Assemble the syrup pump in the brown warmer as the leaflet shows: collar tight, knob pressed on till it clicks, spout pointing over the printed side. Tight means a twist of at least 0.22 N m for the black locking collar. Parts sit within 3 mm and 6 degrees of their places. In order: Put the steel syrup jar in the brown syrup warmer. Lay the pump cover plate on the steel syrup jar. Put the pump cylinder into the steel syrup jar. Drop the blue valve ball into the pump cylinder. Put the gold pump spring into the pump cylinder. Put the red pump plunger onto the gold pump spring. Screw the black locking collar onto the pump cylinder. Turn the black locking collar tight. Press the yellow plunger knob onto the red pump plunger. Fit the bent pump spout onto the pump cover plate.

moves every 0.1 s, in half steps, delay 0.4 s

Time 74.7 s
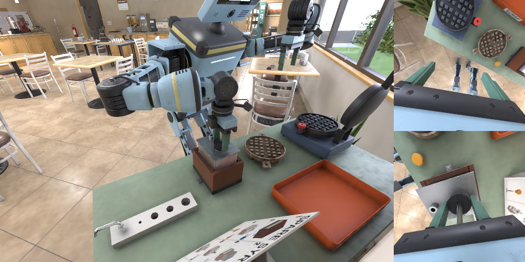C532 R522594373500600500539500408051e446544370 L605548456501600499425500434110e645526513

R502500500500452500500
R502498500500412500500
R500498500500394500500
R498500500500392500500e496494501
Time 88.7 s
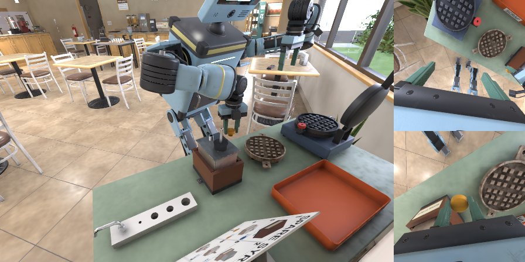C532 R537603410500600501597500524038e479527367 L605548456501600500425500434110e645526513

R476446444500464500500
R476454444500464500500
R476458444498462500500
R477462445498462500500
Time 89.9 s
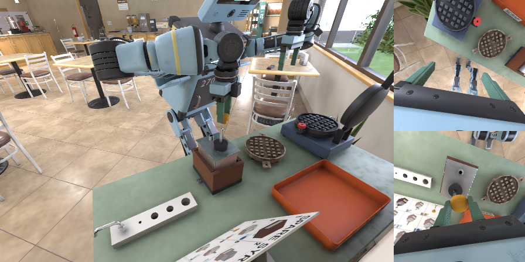C532 R524569375500600500551499586038e447520372 L605548456501600499425500434110e645525513

hold
hold
hold
R500502502
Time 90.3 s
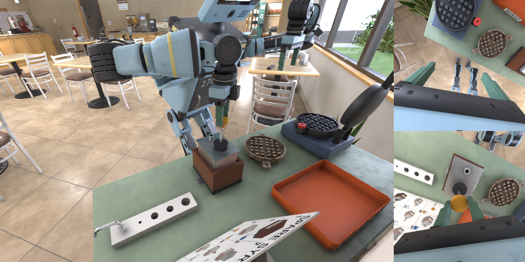C532 R522570372500600501546499589038e446521372 L605548456501600499425500434110e645526513

R500506502
R500508500
R500510500
R500512500
R500512500
R500510500
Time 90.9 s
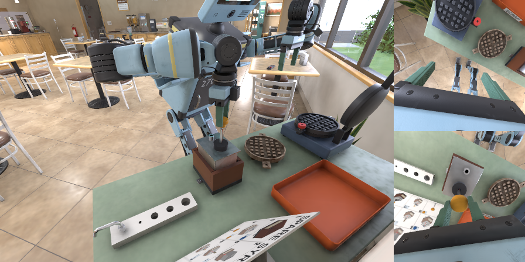C532 R523571373500600500546500589038e446521372 L605548456501600499425500434110e645526513

R500510500
R500512500
R500512500
R500512500
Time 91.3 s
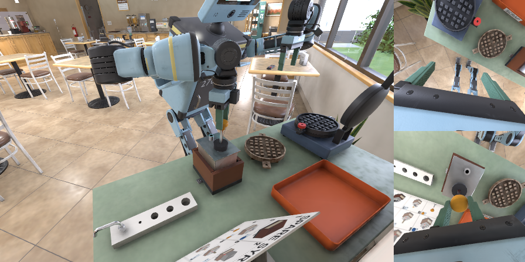C532 R523573373500600501546499589038e446522372 L605548456501600500425500434110e645526513

R500512500
R500516500
R500520500
R500500498
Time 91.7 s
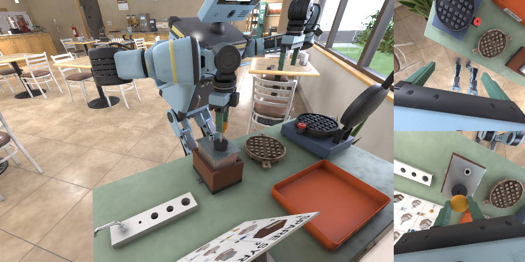C532 R523575373500600500546499589038e446523372 L605548456501600499425500434110e645526513

hold
hold
hold
hold
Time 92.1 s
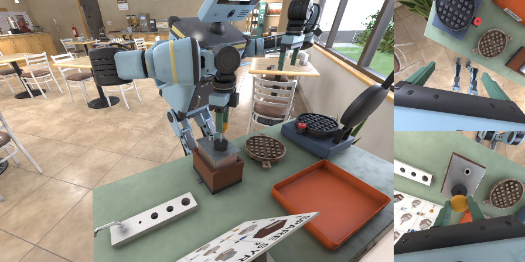C532 R523576373500600500546500589038e446523372 L605548456501600499425500434110e645526513

hold
R500500500500500500514
hold
hold
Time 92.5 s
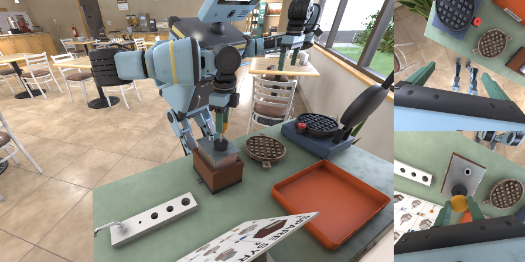C532 R523576373500600501546499589038e446524372 L605548456501600499425500434110e645526513

hold
R500490500
R498470498500498500500
R484456489500494500478
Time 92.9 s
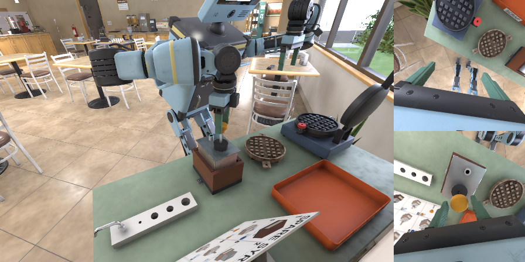C532 R523576373500600501546499589052e446524372 L605548456501600499425500434110e645526513

R455456468500484500500
R429472451500474500500
R415496442500470500500
R413516440500470500500
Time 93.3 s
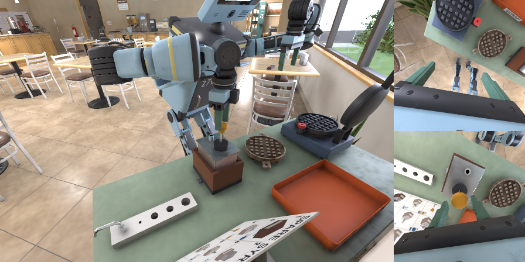C532 R522571372500600500545500590051e445523372 L605548456501600500425500434110e645526513

R414524440500470500500
R415530442500470500500
R415534442498470498500
R415536444498470498500
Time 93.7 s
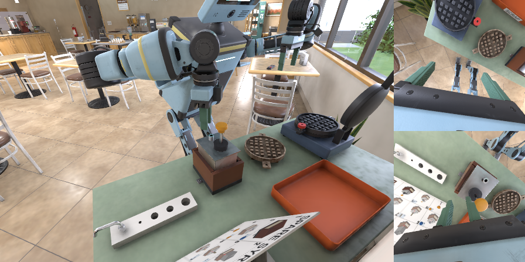C532 R507567361501600501527499596030e434526376 L605548456501600499425500434110e645526513

R415538444500470500500
R417540443500470500500
R420542445498470500500
R418544447498470500500
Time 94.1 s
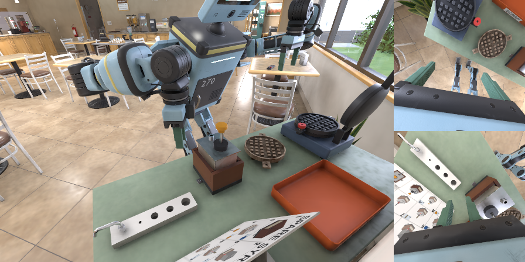C532 R488574348502600500505500600030e422534382 L605548456501600499425500434110e645526513

R420548447500472498500
R422552446500472498500
R424556448500472500500
R429562453500474500500
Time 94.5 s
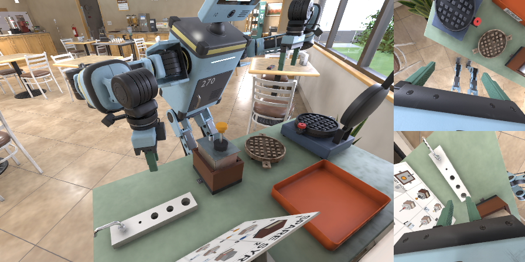C532 R470583336502600501482500598030e415538388 L605548456501600499425500434110e645526513

R438570457498478500500
R453570467498482500500
R472558481498488500500
R488540492
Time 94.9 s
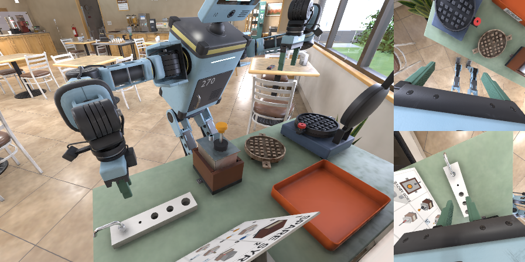C532 R453595324503600502462499593030e413540390 L605548456501600499425500434110e645526513

hold
hold
R502500500
hold
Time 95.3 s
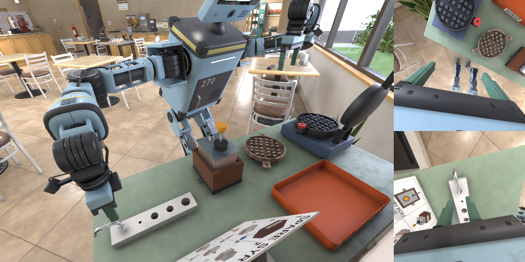C532 R444609318503600502452500588030e415541388 L605548456501600499425500434110e645526513

R502508500
R502524502502504500500
R500540502
R500548500
R500546500
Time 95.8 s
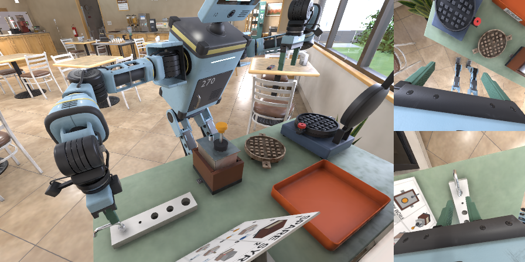C532 R444610318503600501452500588030e415541388 L605548456501600499425500434110e645526513

R500542500
R498530500
R500514500
hold
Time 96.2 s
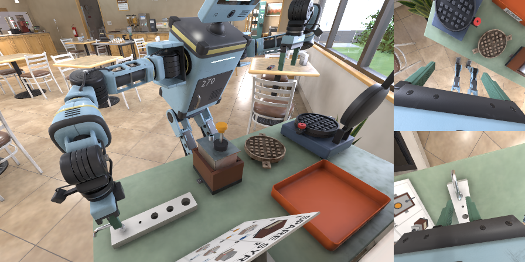C532 R445617318503600502453499589030e417542386 L605548456501600499425500434110e645526513

hold
R500500500500500500470
hold
hold
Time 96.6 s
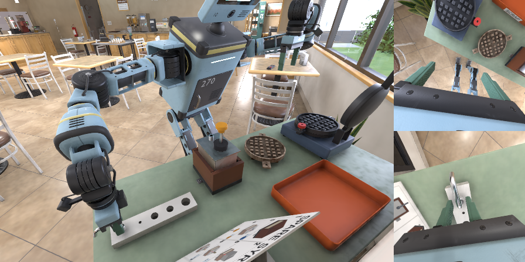C532 R445624318503600502453499589030e419543385 L605548456501600499425500434110e645526513

R500500500
hold
hold
R500486500
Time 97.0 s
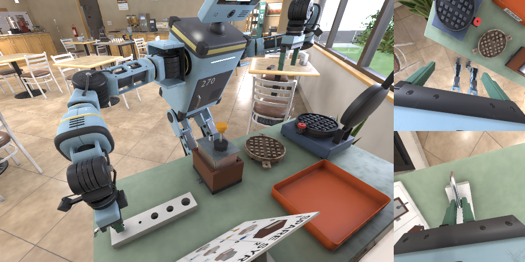C532 R444624318503600502453499589010e419543385 L605548456501600499425500434110e645526513

R500474500
R500468500
R502464502500502500500
R513450512500508500500
R525436524500516500500
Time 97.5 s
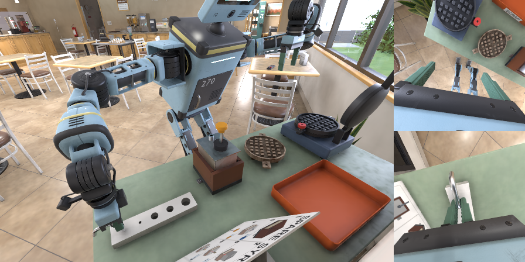C532 R445622318503600502453499589009e418543385 L605548455501600500425500434110e645526513

R542432538500526500500
R555436552500534502500
R560446557500538502500
R562456557502538500500
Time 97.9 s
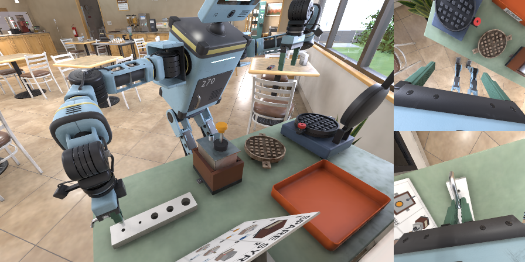C532 R446612320503600502457500590009e416541387 L605548455501600500425500434110e645526513

R560464557502538500500
R560466557500538502500
R560468557500538502500
R560470557502538500500
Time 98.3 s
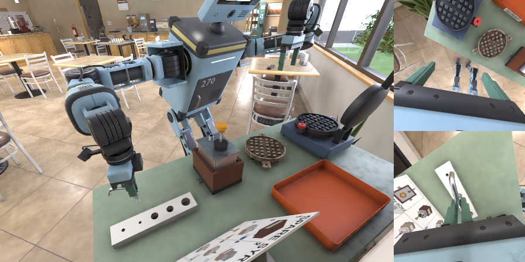C532 R458599331502600500482500598009e411540392 L605548456501600500425500434110e645526513

R560474557502538500500
R560474557502538500500
R560474557500538500500
R560476557500538500500
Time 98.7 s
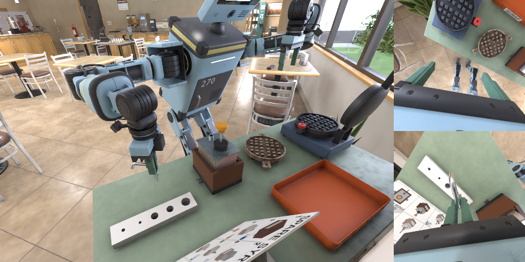C532 R471592344501600500510500599009e410540393 L605548456501600500425500434110e645526513

R560476557502538500500
R560476557502538502500
R560478557500538502500e538482468 Le502500500
R560480557500540500500e541478469 Le502500500
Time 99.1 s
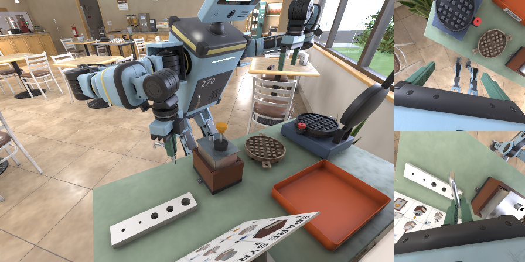C532 R484586357501600499538500592009e413539390 L605548456501600500425500434110e645526513

R560480557502540500500e544482467
R559484560502538500500e552484465
R560484557502538500500e556480466
R558490554502536500500e559480468
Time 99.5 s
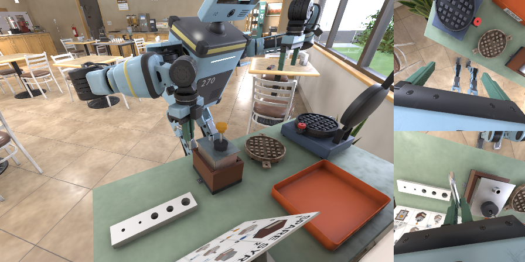C532 R499580371500600499566500575009e423535382 L605547455501600499425500434110e645525513

R543504542502528500500e546488476
R528512529502518500500e531496484
R513510514500510500500e515500493
Re504500497
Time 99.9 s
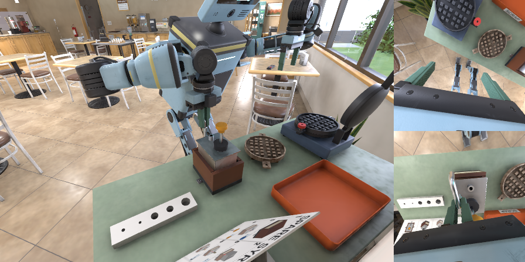C532 R510577382500600500582500557009e432532376 L605548456501600499425500434110e645526513

hold
R500500500
hold
R500504500
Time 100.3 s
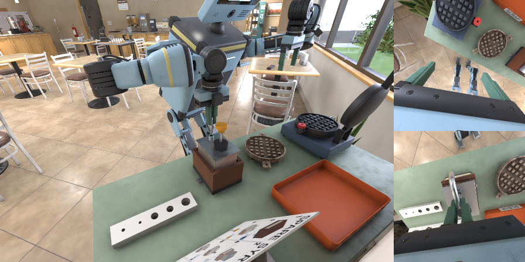C532 R515579387500600500589500546009e440531373 L605548456501600500425500434110e645526513

R500508500
R500510500
R500510500
R500510500
R498510500
R498512500
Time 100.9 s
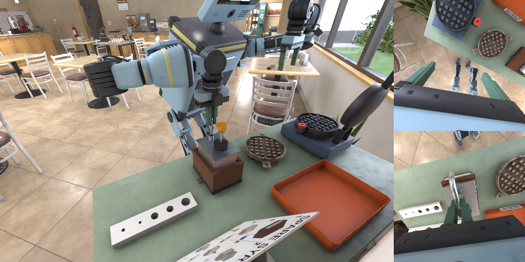C532 R515580387500600500589500546009e440531373 L605548456501600499425500434110e645526513

R500512500
R500512500
R500512500
R500510500
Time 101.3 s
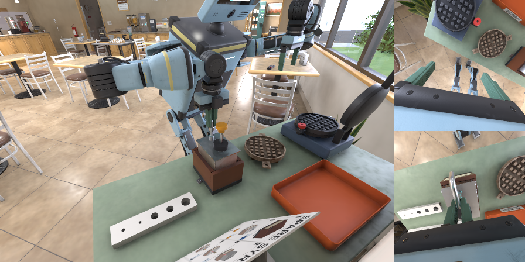C532 R515582388500600500589500546009e439532373 L605548456501600499425500434110e645526513

R500510500
R500512500
R500512500
R500508500
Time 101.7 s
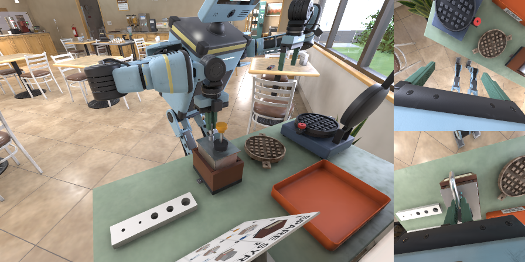C532 R515585388500600500589500546009e439533373 L605548456501600499425500434110e645526513

R500504500
hold
hold
R500502500500500500521
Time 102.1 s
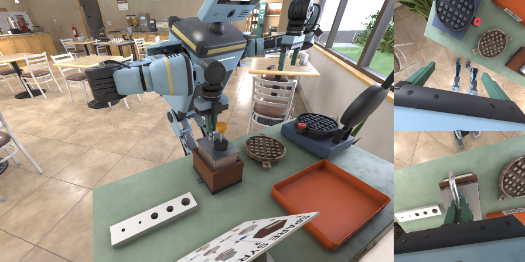C532 R515587388500600500589500546009e439534373 L605548456501600499425500434110e645526513

hold
hold
hold
R500492500
R500474500
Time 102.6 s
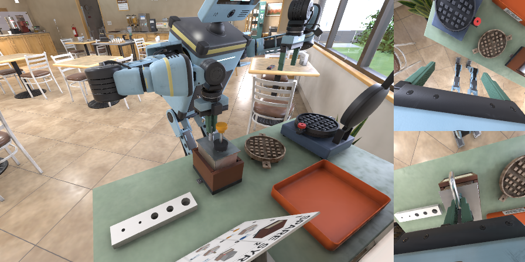C532 R515588388500600500589500546010e439534373 L605548456501600499425500434110e645526513

R500452500
R500430500e504470501 Le500500498
R493416495e495468505
R477414488e484474511
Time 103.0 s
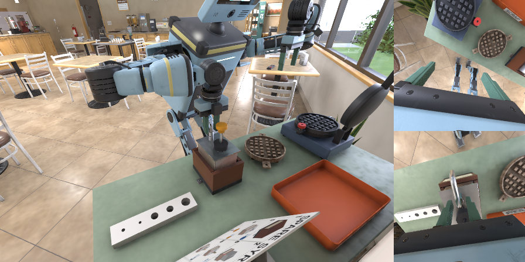C532 R515587388500600500589500546030e439534373 L605548456501600500425500434110e645526513

R457426480
R440446473
R437466472
R451478477
